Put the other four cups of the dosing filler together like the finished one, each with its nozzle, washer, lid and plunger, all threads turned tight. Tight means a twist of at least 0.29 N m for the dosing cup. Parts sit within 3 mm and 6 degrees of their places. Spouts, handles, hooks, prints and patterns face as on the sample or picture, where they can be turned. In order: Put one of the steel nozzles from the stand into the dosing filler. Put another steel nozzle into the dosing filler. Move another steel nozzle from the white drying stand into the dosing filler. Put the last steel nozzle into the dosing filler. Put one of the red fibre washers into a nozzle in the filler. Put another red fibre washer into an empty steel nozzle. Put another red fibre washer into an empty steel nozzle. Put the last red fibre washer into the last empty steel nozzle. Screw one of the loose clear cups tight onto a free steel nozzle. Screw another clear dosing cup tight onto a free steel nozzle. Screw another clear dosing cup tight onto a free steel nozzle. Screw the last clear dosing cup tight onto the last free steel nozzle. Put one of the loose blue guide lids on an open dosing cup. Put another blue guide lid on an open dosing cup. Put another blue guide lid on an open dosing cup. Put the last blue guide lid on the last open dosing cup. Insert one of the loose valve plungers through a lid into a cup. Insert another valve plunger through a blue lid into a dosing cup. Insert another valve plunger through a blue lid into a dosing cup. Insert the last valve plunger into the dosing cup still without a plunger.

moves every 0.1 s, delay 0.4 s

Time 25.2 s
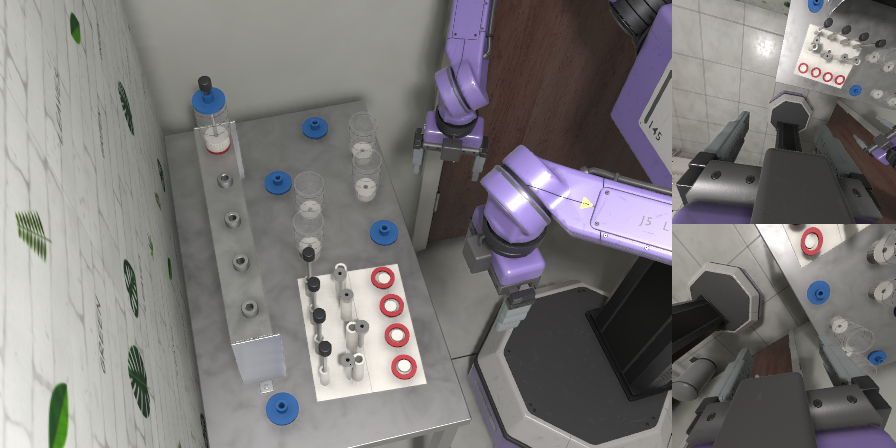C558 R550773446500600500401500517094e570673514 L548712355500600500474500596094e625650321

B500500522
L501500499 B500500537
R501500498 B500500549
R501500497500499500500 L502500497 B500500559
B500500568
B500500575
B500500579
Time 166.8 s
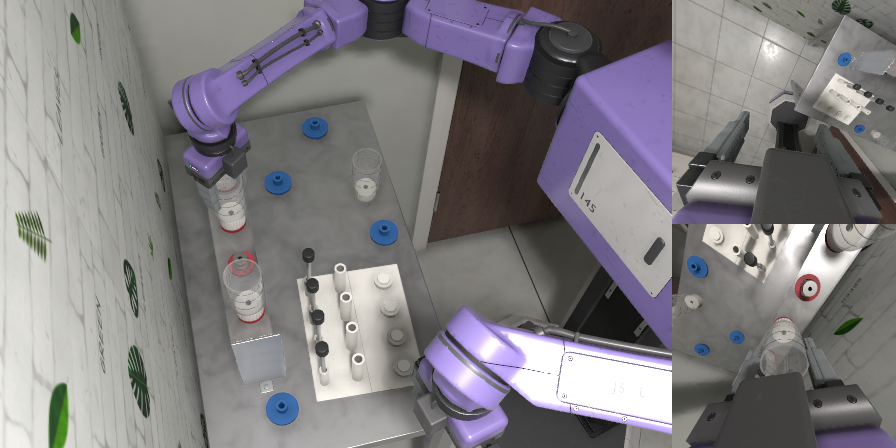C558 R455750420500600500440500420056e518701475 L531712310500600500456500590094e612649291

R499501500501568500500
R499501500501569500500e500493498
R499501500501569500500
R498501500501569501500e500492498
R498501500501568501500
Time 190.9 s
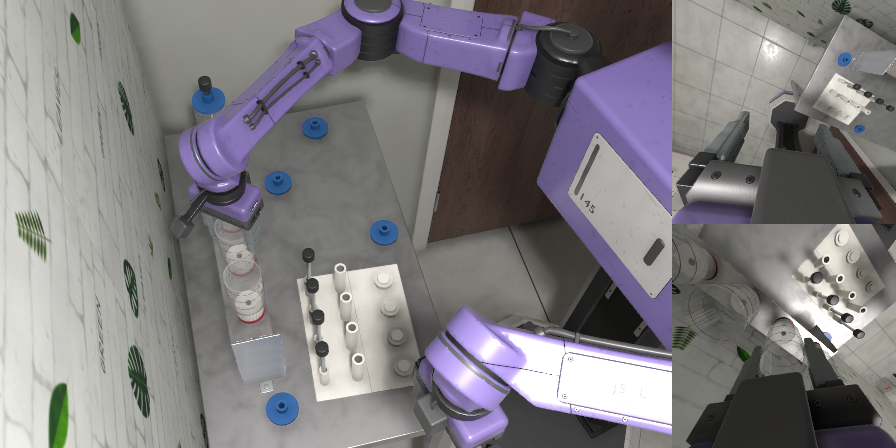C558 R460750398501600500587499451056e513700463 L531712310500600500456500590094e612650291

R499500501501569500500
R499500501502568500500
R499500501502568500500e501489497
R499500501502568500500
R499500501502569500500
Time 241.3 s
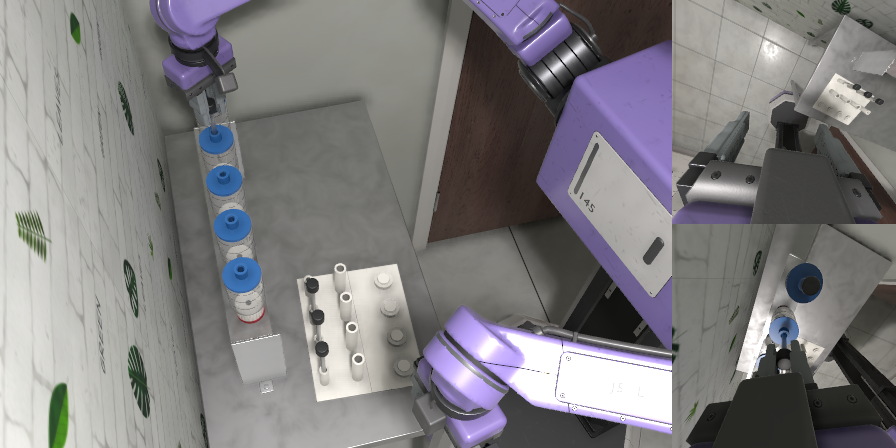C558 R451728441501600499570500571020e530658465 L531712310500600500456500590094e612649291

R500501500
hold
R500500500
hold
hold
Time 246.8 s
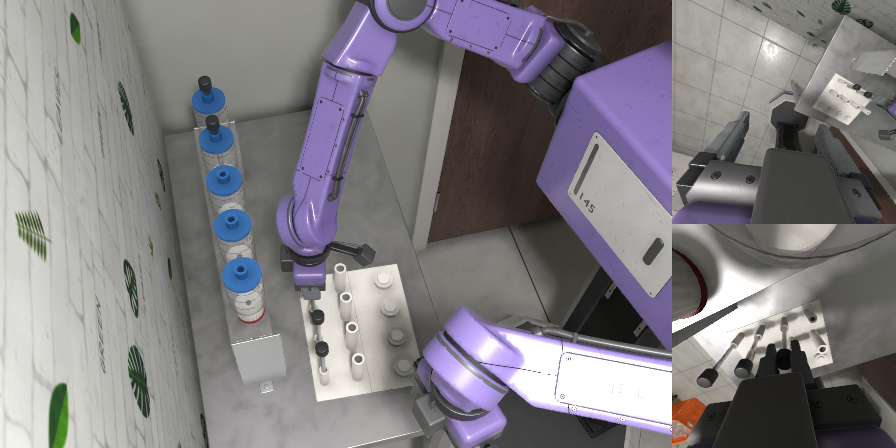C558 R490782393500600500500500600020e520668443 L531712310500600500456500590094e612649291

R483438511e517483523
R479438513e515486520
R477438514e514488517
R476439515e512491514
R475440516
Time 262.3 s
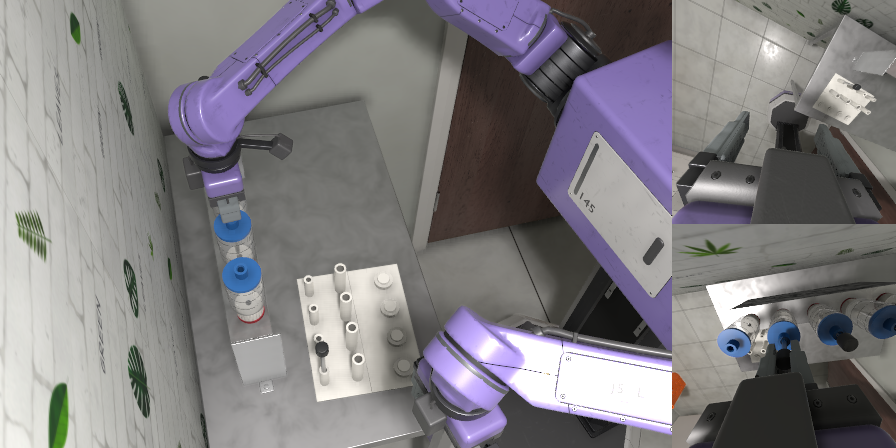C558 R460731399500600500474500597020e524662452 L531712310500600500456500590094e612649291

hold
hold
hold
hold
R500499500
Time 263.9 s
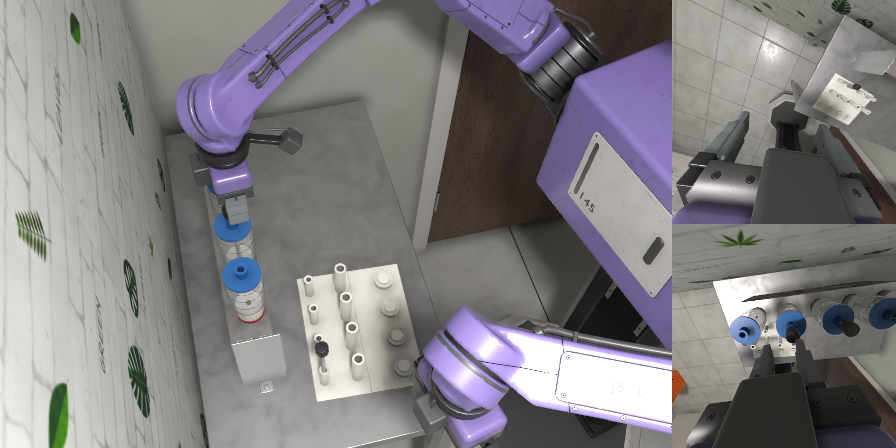C558 R464725396499600500472500596032e526658451 L531712310500600500456500590094e612649291

R533552468500493500500e493510478
R530555471500493500500e491514476
R528556473500493500500
R525557476499493500500
R523556478499493500500
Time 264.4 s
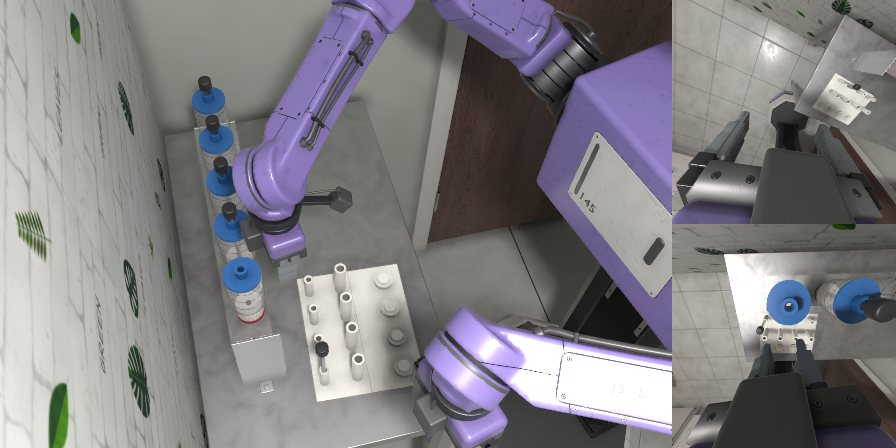C558 R481740377500600500461500592034e526658445 L531712310500600500456500590094e612649291

R517547484499494500500
R511534489e494517485
R505518495500498500500
hold
R501501499
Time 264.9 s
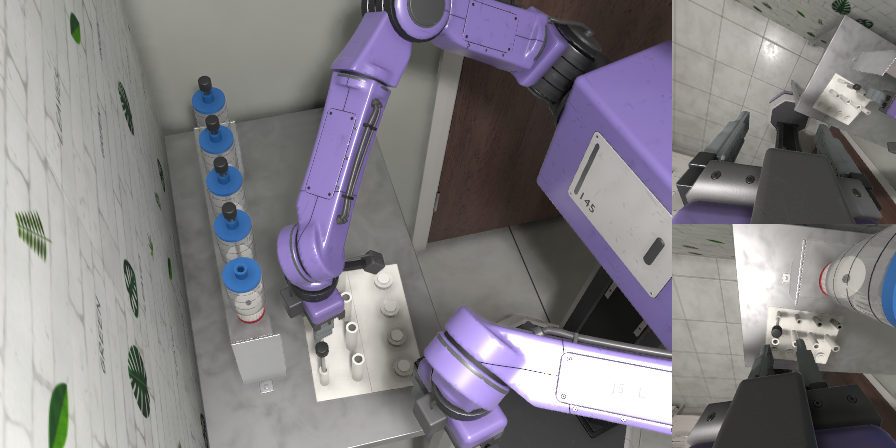C558 R493764366500600500452500588034e523665433 L531712310500600500456500590094e612649291

hold
hold
R499507500
R498515500
R497523500
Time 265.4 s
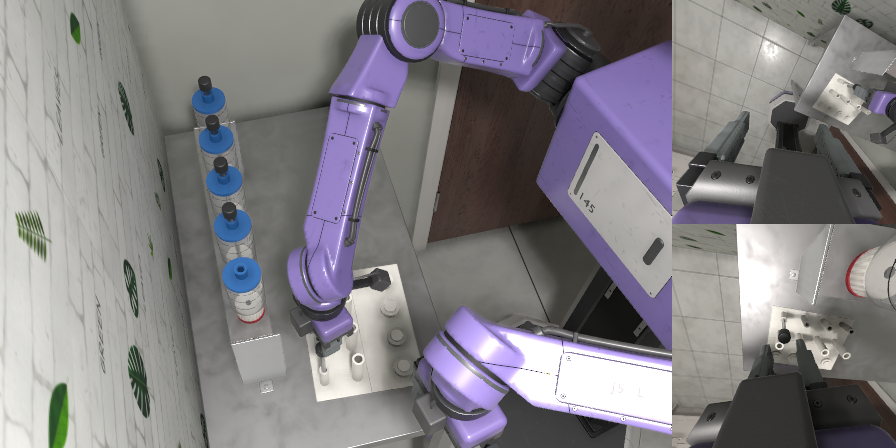C558 R495771364500600500450500586034e521669429 L531712310500600500456500590094e612649291

R498527500
R498528500
R500526500
R500518500
R500510500
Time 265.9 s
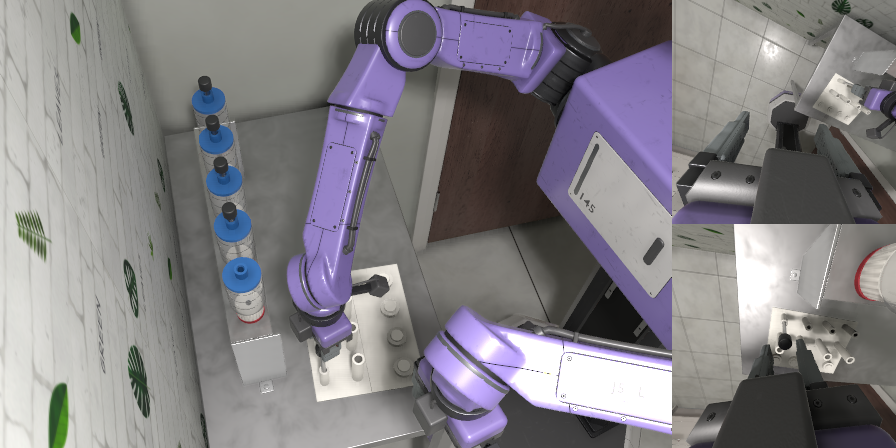C558 R494776364500600500450500586034e520671427 L531712310500600500456500590094e612649291

hold
hold
R500500500
R500500500499500500484
hold
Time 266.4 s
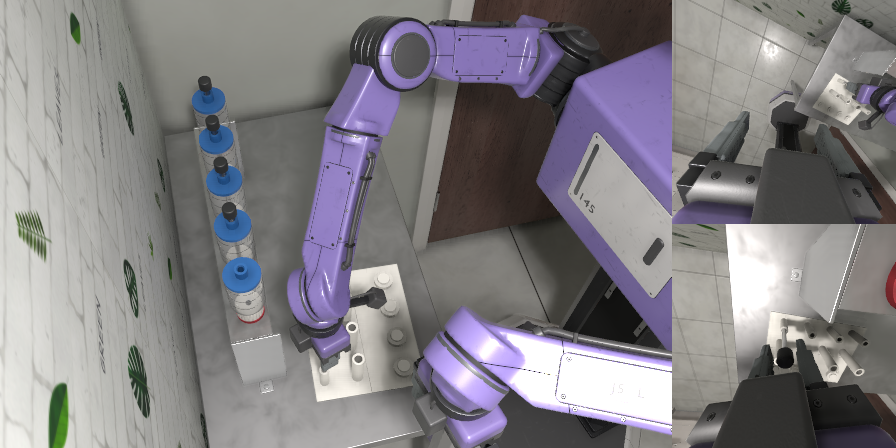C558 R494784364500600500450500586034e519677424 L531712310500600500456500590094e612649291

hold
hold
hold
hold
R500493500
R500484500e501492506
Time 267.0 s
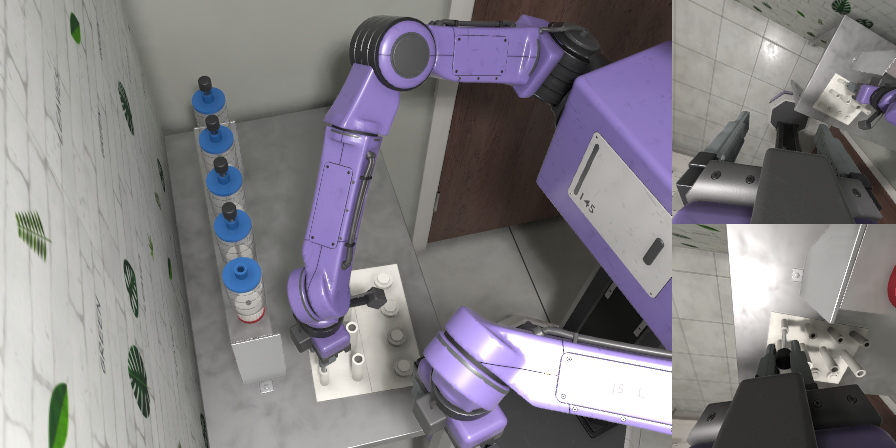C558 R494785364500600499450501586020e519677424 L531712310500600500456500590094e612649291

R500466500e504483511
R500451500e507475516
R499438501e511470518
R496432502e512470519
R492431503e512474518
R487431505e511477517
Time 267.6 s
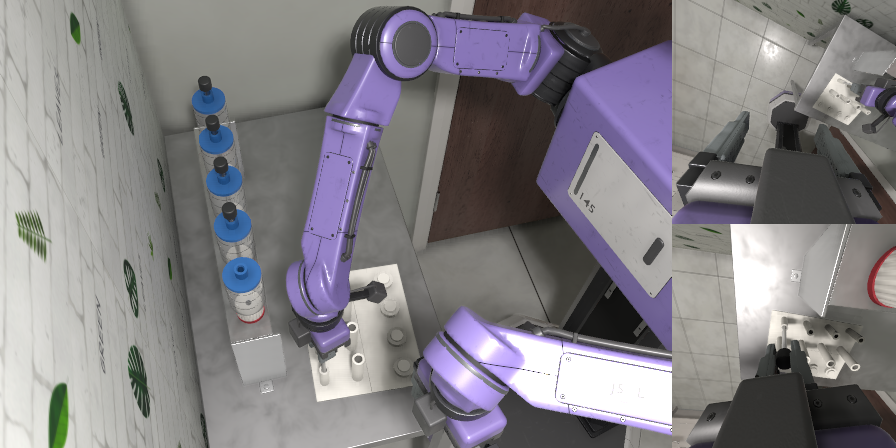C558 R494778364500600499450501586020e519674426 L531712310500600500456500590094e612649291

R483432506e511481515
R480432507e510484512
R478434508e509487508
R476434509e508490504
R474436510e506493500
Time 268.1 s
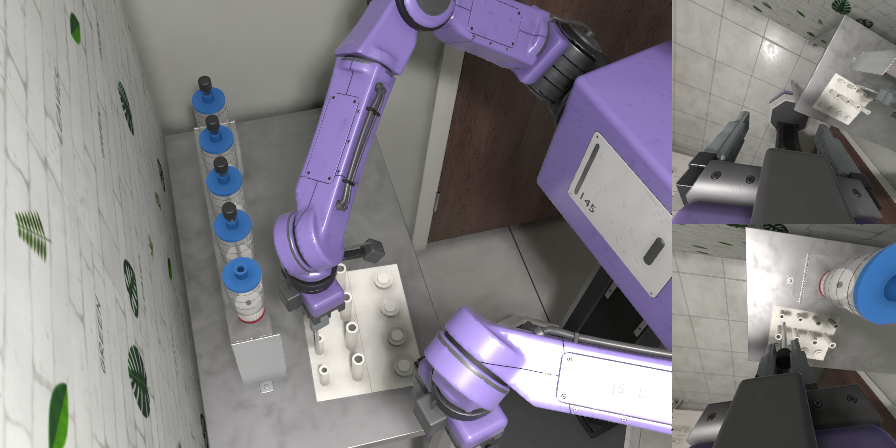C558 R492752365500600499450501586020e524662434 L531712310500600500456500590094e612649291

R471438511e504496495
R468441511e502499489
R466446512e499503484
R470458510
R476472508
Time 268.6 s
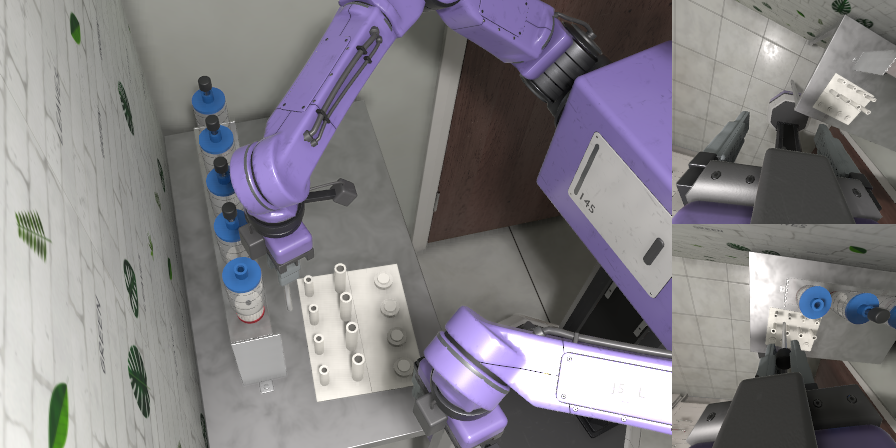C558 R482723368500600499450501586020e528656438 L531712310500600500456500590094e612649291

R486487505
hold
hold
hold
R498501504500500501500
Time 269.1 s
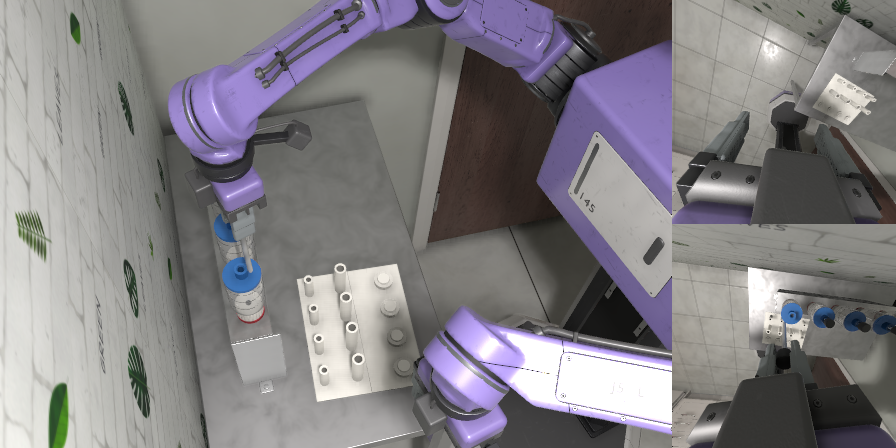C558 R469701373500600499450501586020e528657432 L531712310500600500456500590094e612649291

R496501507
R494502509
R495504508499500501500
R497506505
R498508503
R500511501
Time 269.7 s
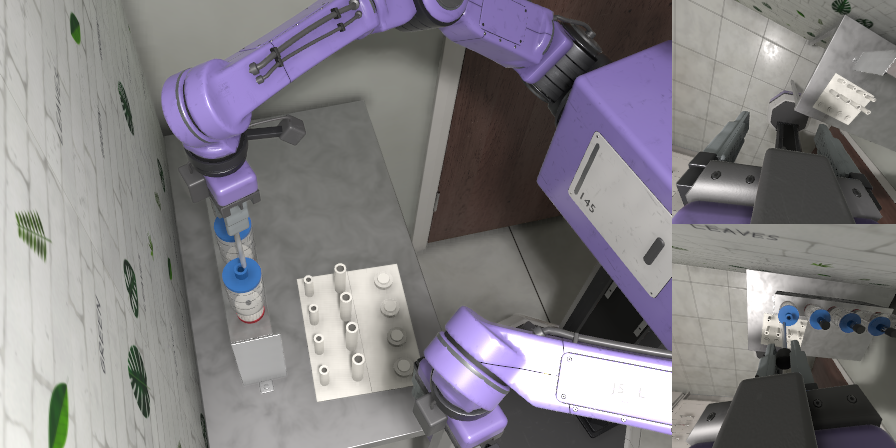C558 R467700375500600499450500586020e528658432 L531712310500600500456500590094e612649291

R500514500
R500516500
R500515501
R500511500
hold
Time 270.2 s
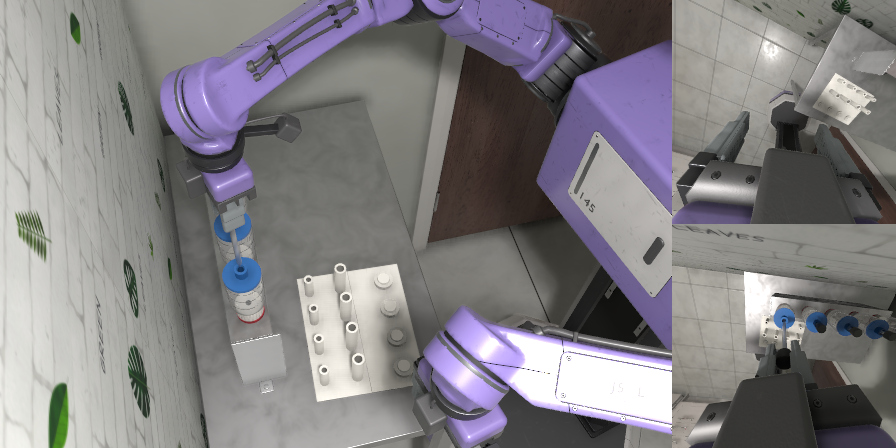C558 R465703377499600499450501586020e527658435 L531712310500600500456500590094e612649291

hold
R501500500
hold
hold
R500509500
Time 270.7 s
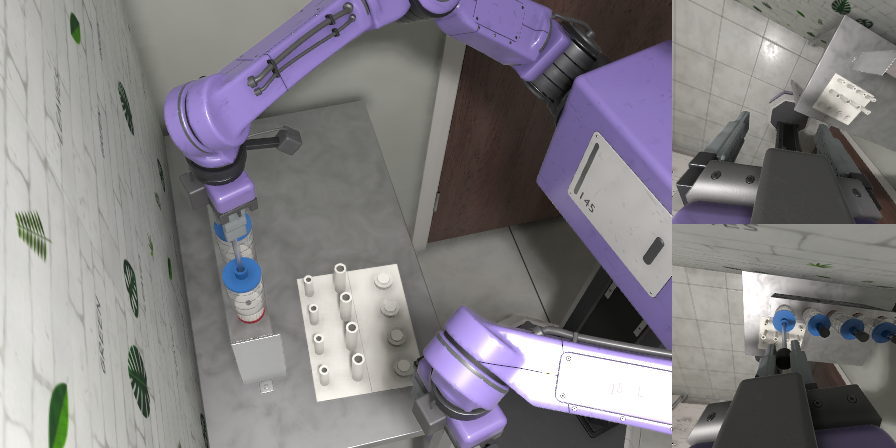C558 R465709377499600499450501586020e526659436 L531712310500600500456500590094e612649291

R500520500
R500536500e493509507
R500547501e491512508
R500551501e490513507
R500547501e491512504
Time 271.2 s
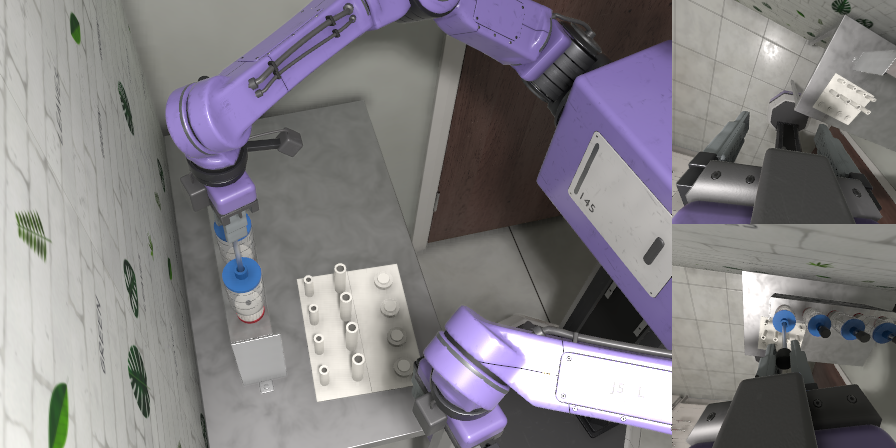C558 R465709377499600499450500586020e526659436 L531712310500600500456500590094e612649291

R500537500e493510502
R501528500e494508501
R501517500e496505500
R501509500500500500510
R500504500
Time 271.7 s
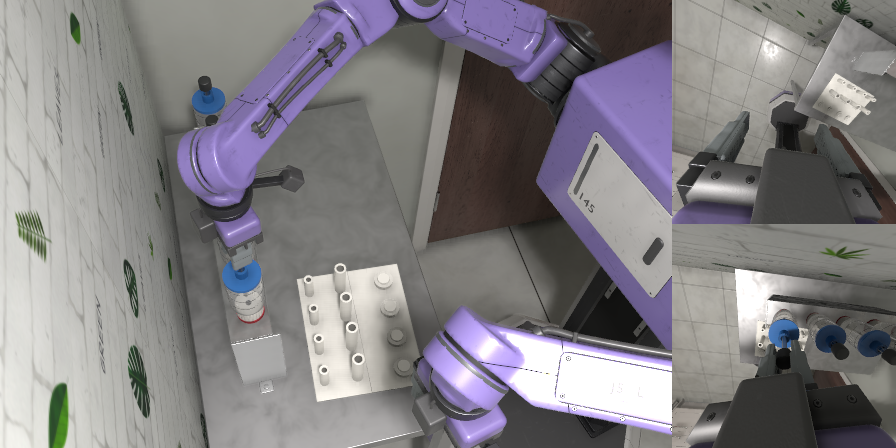C558 R465729377499600499450501586020e523663439 L531712310500600500456500590094e612649291

hold
hold
hold
hold
hold
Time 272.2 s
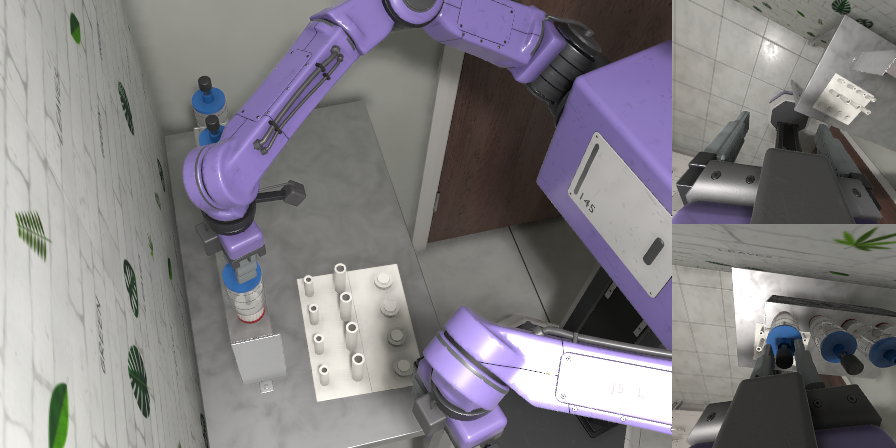C558 R465736377499600499450501586030e521665439 L531712310500600500456500590094e612649291

hold
R500493500
R500485500
R501474501
R504468502
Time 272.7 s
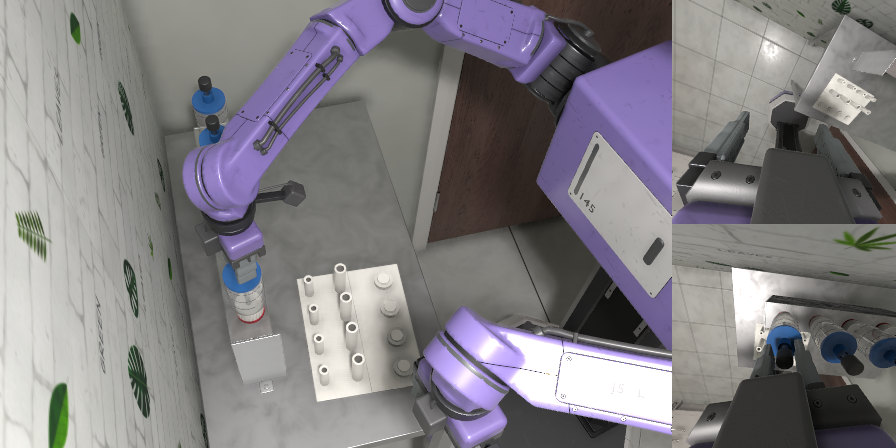C558 R465736377499600499450501586030e521666439 L531712310500600500456500590094e612649291

R516466508
R528468514501500500540e515478524
R541471521501500499540e519475535
R547473524501500499538e522476538
R542479522e520481533
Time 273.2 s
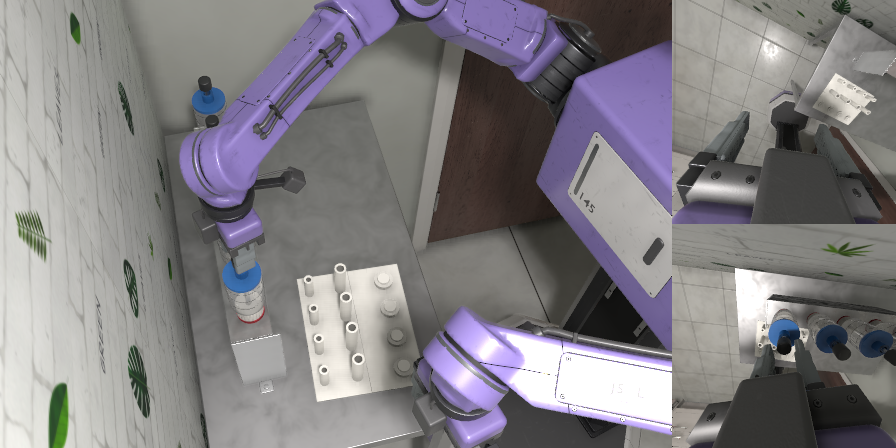C558 R466727378499600499450501586030e523663439 L531712310500600500456500590094e612649291

R532486516501500499500
R518493508
hold
hold
R500501500500500499500
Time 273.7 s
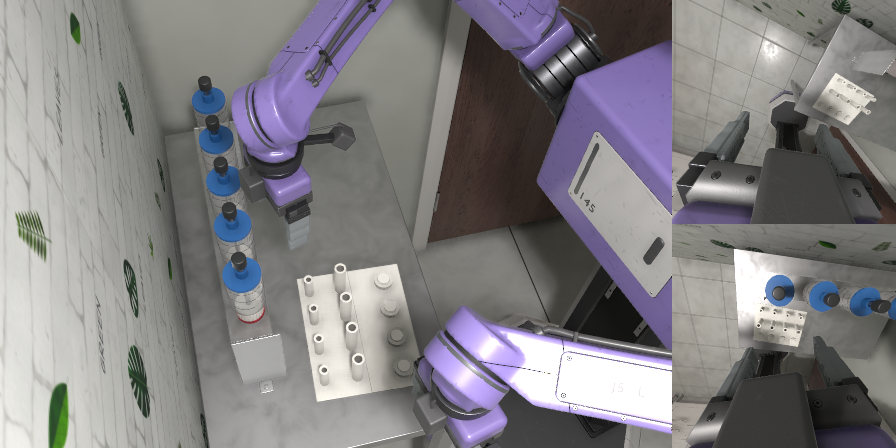C558 R483716386499600499450500586080e531653453 L531712311500600500456500590094e612649291

hold
hold
hold
hold
hold
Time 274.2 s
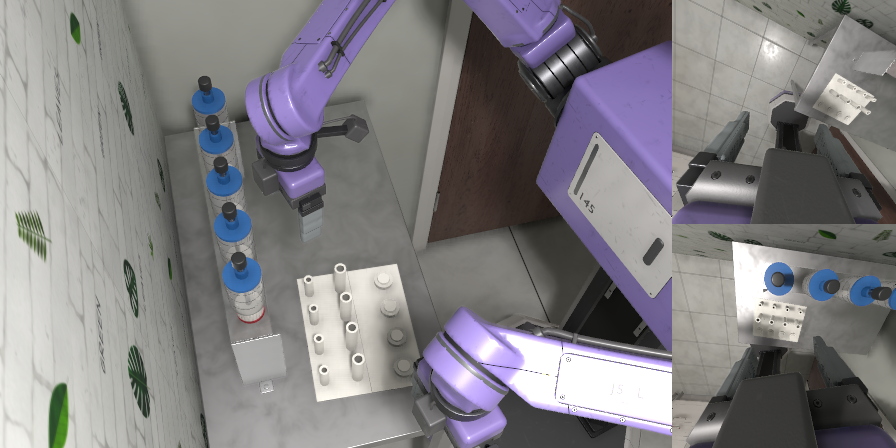C558 R486715387500600500450500586080e534651456 L531712310500600500456500590094e612649291

hold
hold
hold
hold
hold
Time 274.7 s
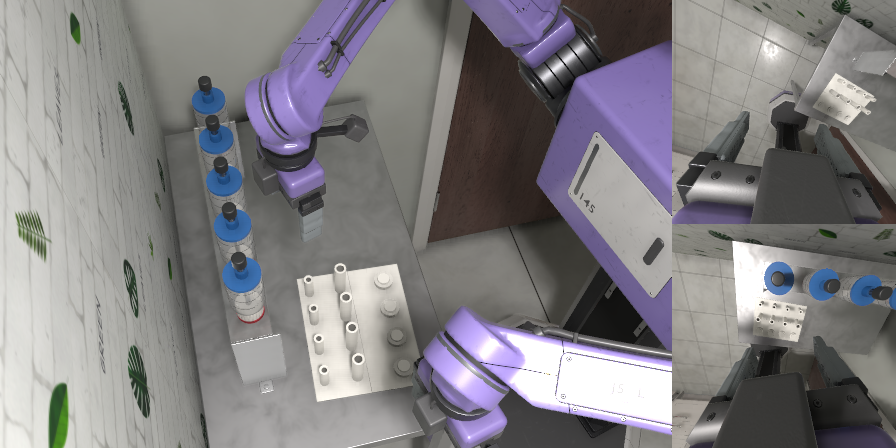C558 R486715387500600500450500586080e534651456 L531712310500600500456500590094e612649291

hold
hold
hold
hold
hold
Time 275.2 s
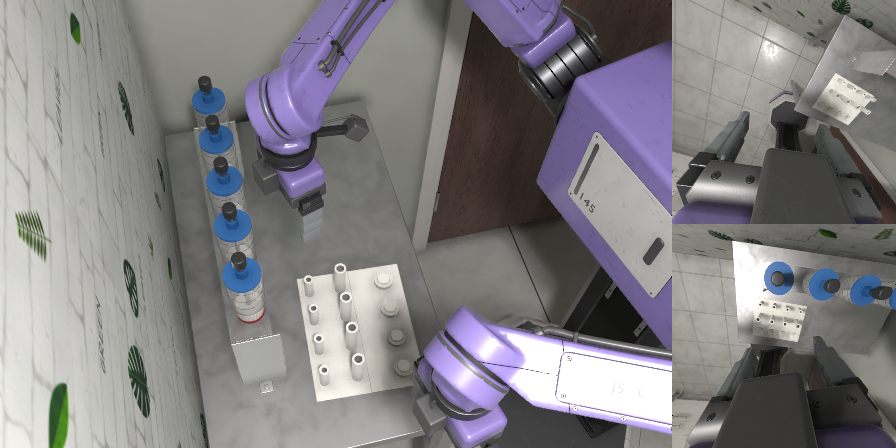C558 R486715387500600500450500586080e534651456 L531712310500600500456500590094e612649291

done
